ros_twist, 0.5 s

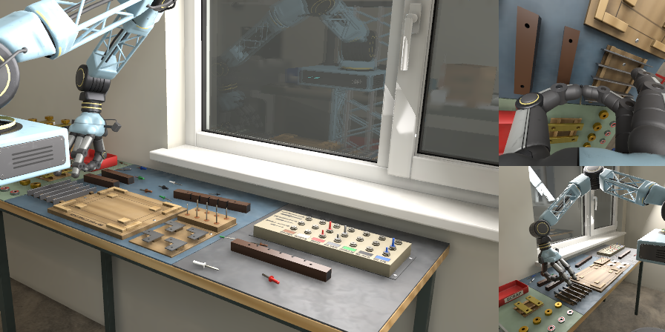R 548 300 50, -23 -9 -97, -94 -22 24, 0, tips 0 -12 157, 30 95 176, 0 8 160, -30 97 176. Camera -449 -945 509, 80 53 -27, 55 -83 2

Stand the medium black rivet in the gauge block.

twist: {linear: {x: 0.011, y: -0.191, z: 0.027}, angular: {x: 0.03, y: 0.05, z: -1.16}}
gripper: {position: 0.000}
thumb: {thumb_x: 0.000, thumb_y: 0.000, thumb_z: 0.000}
index: {index_x: 0.000, index_y: 0.000, index_z: 0.000}
middle: {middle_x: 0.000, middle_y: 0.000, middle_z: 0.000}
ring: {ring_x: 0.000, ring_y: 0.000, ring_z: 0.000}
